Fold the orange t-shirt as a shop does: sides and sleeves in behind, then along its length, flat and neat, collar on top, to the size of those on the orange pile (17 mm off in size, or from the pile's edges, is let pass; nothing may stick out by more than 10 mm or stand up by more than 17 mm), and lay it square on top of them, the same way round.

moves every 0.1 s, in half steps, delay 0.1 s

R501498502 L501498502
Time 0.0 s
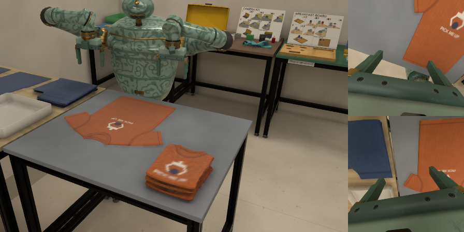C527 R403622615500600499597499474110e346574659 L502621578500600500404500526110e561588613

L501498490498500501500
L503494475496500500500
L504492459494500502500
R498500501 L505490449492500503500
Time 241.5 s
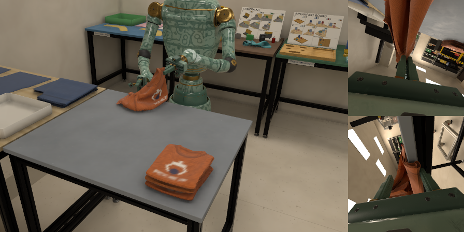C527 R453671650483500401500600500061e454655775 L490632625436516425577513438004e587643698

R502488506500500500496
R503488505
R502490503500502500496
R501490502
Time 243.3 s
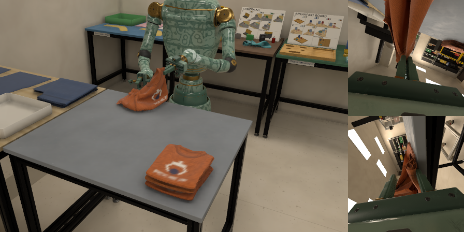C527 R454666651483500402500600500048e454656776 L490632625437516425577513438004e587643698

R501506497511500495482
R500508496511500495500
R499508498511500495492
R499508498513498494500
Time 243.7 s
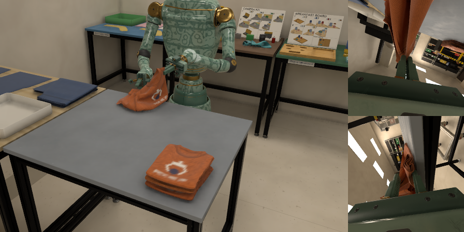C527 R453668650483507402503600506030e453655775 L490632625437516425577513438004e587643698

R501508497513498494494
R502508499509500496500
R501506502505500497494
R501506502
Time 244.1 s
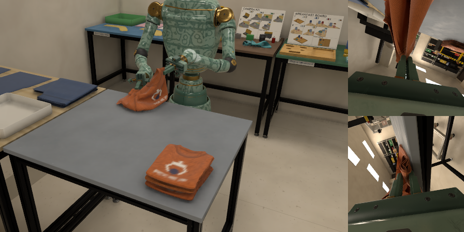C527 R453669650484515403507599515016e448653774 L490632625437516425577513438004e587643698

R501506502500500500496
R501506502
R499504503500500500503
R501502502
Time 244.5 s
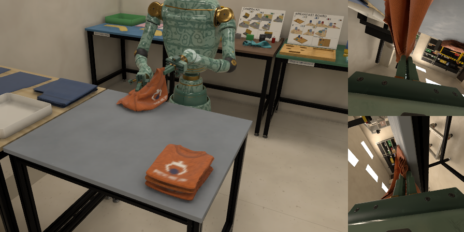C527 R453671650484516403507599515005e449653774 L490632625437517425577513438004e587643698

hold
R501500502500500500497
hold
R500498500
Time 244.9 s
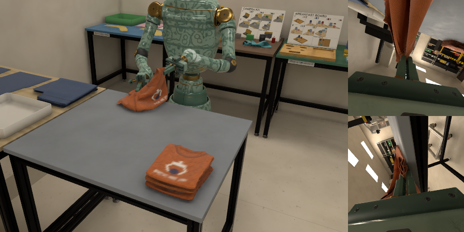C527 R454672650484516403507599515004e449653774 L490632625437516425577513438004e587643698

hold
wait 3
R501494502 L504498500501500502500
R500490500 L509500496504498502500
R500488500503500501500 L516500495505496504500
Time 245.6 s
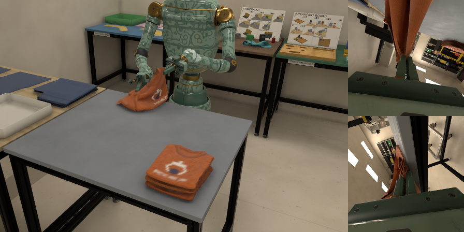C527 R454671650484516403507599515004e449653774 L491632624436516425577513438004e588643698

R498486501 L517498494506496506500
R500482500 L521498491507494507500
R501480497 L522498490508492509500
R499478498502500499500 L524498489509492511500
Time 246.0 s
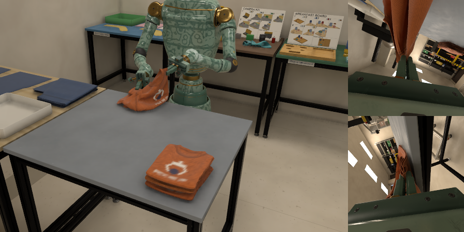C527 R453668650484518403507598517004e446652774 L494632623438518423579519441004e589644699

R499478498 L526496488510490512500
R499476498502500499500 L527492490514488515500
R499472498 L528490489515488516500
R498472497502500499500 L530490488514486517500
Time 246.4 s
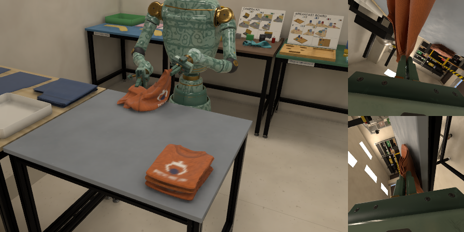C527 R453663649484519403508598518004e444651773 L500631620442519421580532449004e590645700

R500470496502500499500 L528488489515484519500e485514517
R498468497503500498500 L527486487516484521500e479512516
R499466498 L527486487516484521500e480510513
R498464497503500501500 L528484489517482522500
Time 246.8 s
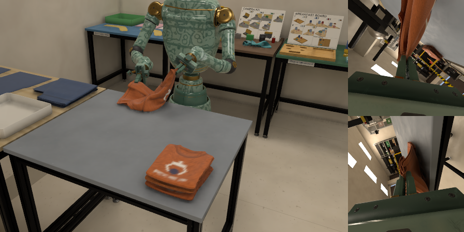C527 R453657648484521403509598519004e441648771 L506629617448521417579548463004e588647703

R498464497504500500500 L528482489518482524500
R498462497 L527478487516480525500
R500462496503500498500 L527478487515480524500
R500460496 L526476488515480524500
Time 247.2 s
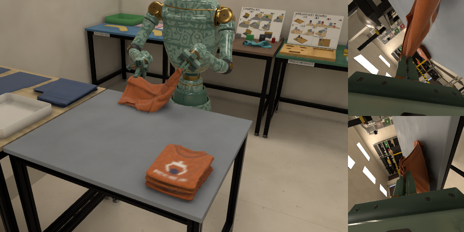C527 R452649648484523404510597522004e437645768 L512625614456523414572566481004e582649705

R497460495503500498500 L526474488515480526500
R497458495503500498500 L527474490514478525500
R498456497504500500500 L525474491514478525500
R498456497504500500500 L522474490512480523500
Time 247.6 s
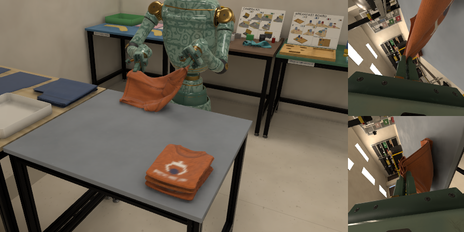C527 R452640646484525405511596524004e435641765 L518620611464526410560580499004e575649706

R498456497503500498500 L521472491512482523500
R498458494503500498500 L521472491510482522500
R500456496503500498500 L519470493509482521500
R500456496503500498500 L517470494509482521500e453482497
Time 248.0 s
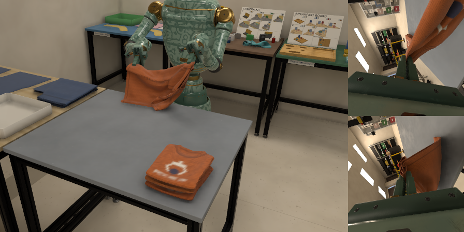C527 R451630645484529406512595527004e433636760 L523614609473529408542589516004e564646706

R498456497503500498500 L516470495509484518500e454480499
R498456497504500500500 L513470494508484516500
R498456497504500500500 L511470495507486515500
R498456497503500498500 L509470496506488513500
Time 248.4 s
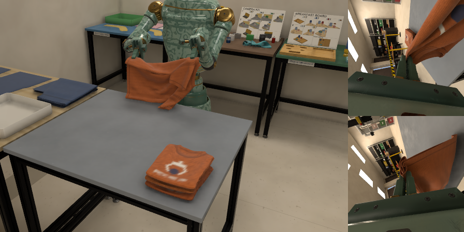C527 R451620644485532406513595530004e432631755 L526607607480532407527593526004e555641705

R499456498503500498500 L508470497505488511500
R499458498503500498500 L504470500504490509500
R499458498503500498500 L503470501504494507500
R501460497504500500500 L503472501505496504500
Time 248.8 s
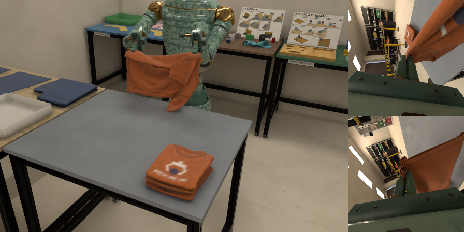C527 R450611643485534407515593532004e431627751 L528601607484534407517593531004e549636703

R499462498 L503472501504496502500
R499462498503500498500 L503474501
R499464498 L500474500502500499500e498484482
R500464500502500499500 L500474500503500498500e503482479
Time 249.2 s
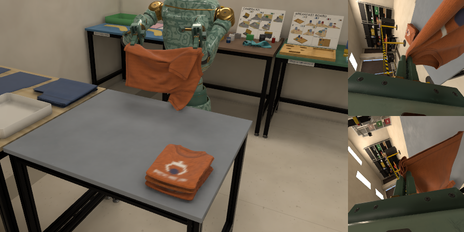C527 R450604643486537408516593534004e431623748 L528596607486536408516593534004e547633701

R500464500502500499500 L503476501e502482482
R501466502504500500500 L503476501503500501500e499482487
R501470502 L501480502
R500472500502500499500 L500480500502500499500
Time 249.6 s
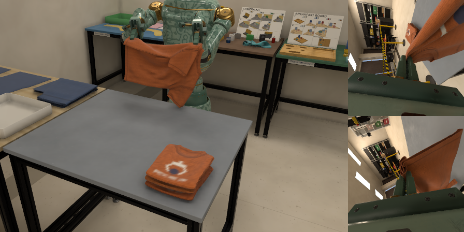C527 R450596643486539409517592536004e432618744 L528591606486538409517592536004e547629697

R500472500502500499500 L500482500
R501474502502500499500 L501482502502500499500
R501476502 L501486502
R499478503502500499500 L501488502503500501500
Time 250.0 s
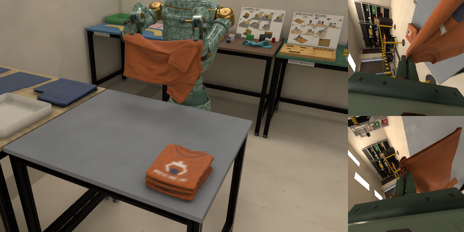C527 R450590642486540409517591538004e432614742 L528587606486539409517591537004e545625696

R501480502 L501488502
R501482502 L501490502
R501484502 L501494502
R500486500 L500494500
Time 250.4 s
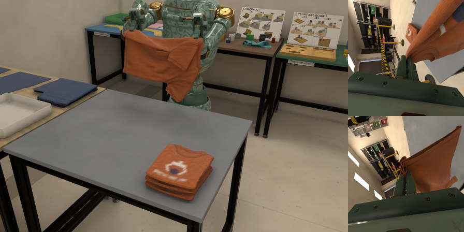C527 R450586642487541410518591538004e432611740 L528585606486540410517591538004e544623695

R498488501
hold
hold
hold
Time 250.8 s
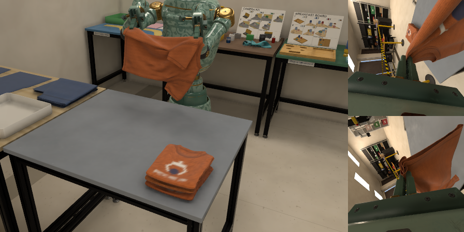C527 R450584642487541410518591538004e432610740 L528584606486540410517591538004e544623695

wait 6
R496498505502500499500 L498498504502498499500
R490498507 L492498505502498496500
R482498509 L484498508
R474498512502500499500 L479498511502500499500e498500501
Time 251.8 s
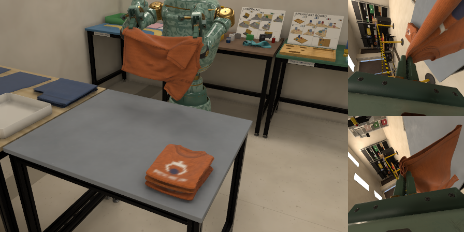C527 R448584643487541410518590539004e432610740 L527584607487542410519590539004e543622695

R471498514 L475498514e502500496
R468500516503500501500 L474500515503500501500e497496499
R464500518504500500500 L469500515504500500500e496494500
R463498519 L466498517e499494498
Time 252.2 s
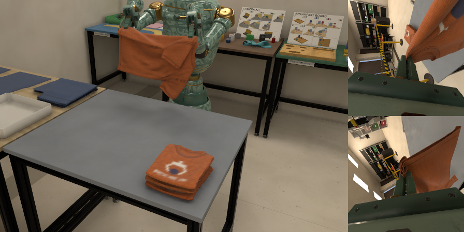C527 R441584646487543411518590540004e428610743 L521584609488543411519589541004e543622695

R466498517502500499500 L469498515502500499500e494496502
R468498516502500499500 L471498514e487494506
R469498515503500498500 L474498515503500501500e489494505
R473498513 L479498511503500501500e494494499
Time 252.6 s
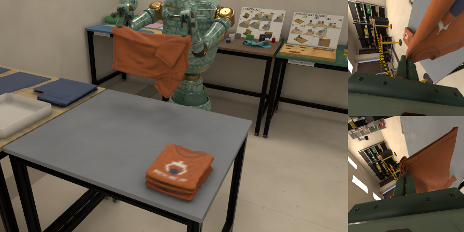C527 R434584650487545411519589542004e423610747 L514584613488544411520589542004e541621695

R480498510 L484498508502500499500e500496496
R488498508 L490498507502500499500e502496496
R493498504
L499500503
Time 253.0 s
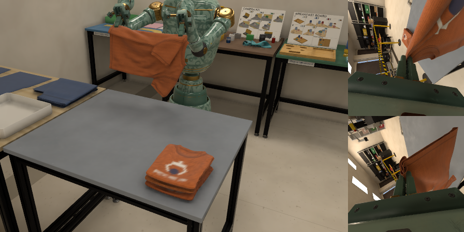C527 R430584652488545412520588543004e421610749 L511584614488546412520588543004e541620695

R501500502
hold
hold
hold
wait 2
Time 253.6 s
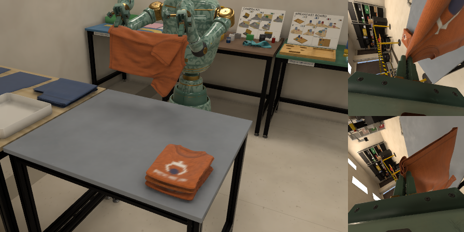C527 R429584652488545412520588543004e421610750 L511584614488546412520588543004e541620695

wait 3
B501500500
B503501500
B504501500
B506501500
B507502500
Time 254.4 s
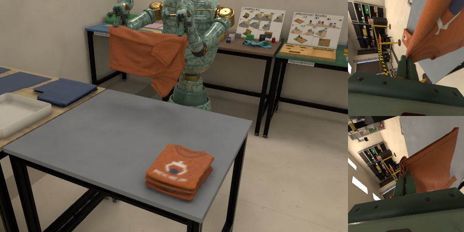C527 R429584651488545412520588543004e421610749 L510584613488546412520588543004e541620694

B508502500
B509502500
B511502500
B512503500
